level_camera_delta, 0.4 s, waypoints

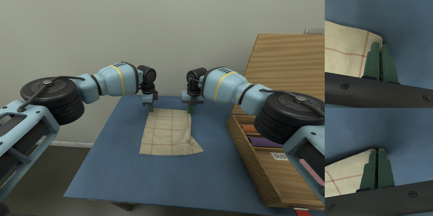R 155 426 448, 1 100 0, 100 -1 -8, 2. L -63 417 453, 5 100 -1, 8 1 100, 2. Base. Head 5 42. Camera 448, 0 67 74, 100 0 0

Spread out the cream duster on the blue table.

R499502501500500500498 L500501501500500500498 B500500500 E500500
